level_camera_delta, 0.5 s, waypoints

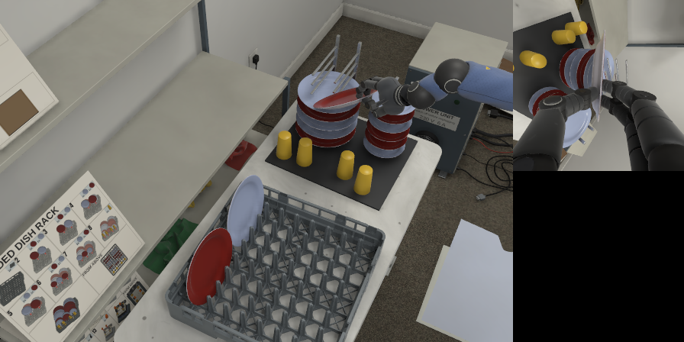R 329 1119 1283, -39 62 68, -31 -78 54, 0, tips 0 -10 175, 15 9 177, -15 9 178. Base. Camera 2219, -1 75 66, 100 1 0

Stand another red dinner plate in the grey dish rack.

R490445480474465475500t500523488i500481491m500479490 B500500500
